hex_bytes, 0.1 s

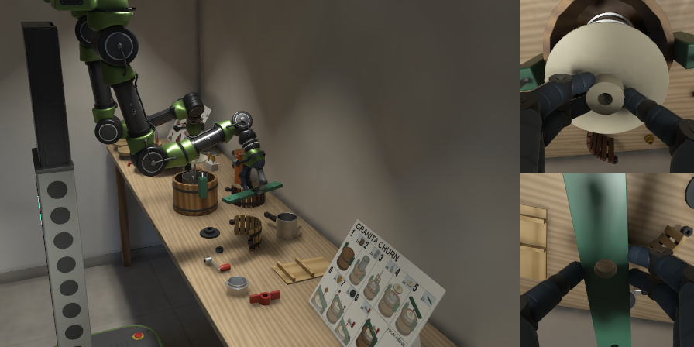R -12 707 1778, 0 100 0, -66 0 75, 34, tips 0 -27 145, 12 24 146, -12 24 146. L -265 709 2175, 1 100 -3, -16 3 99, 21, tips 0 20 144, 12 -18 146, -12 -19 146. Base. Camera 1753, 1 34 94, 100 -2 0

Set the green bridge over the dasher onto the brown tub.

800800800800800800D8380080080080080080080080080080B7FE88B800800800F36800800800800800800800800800800800800
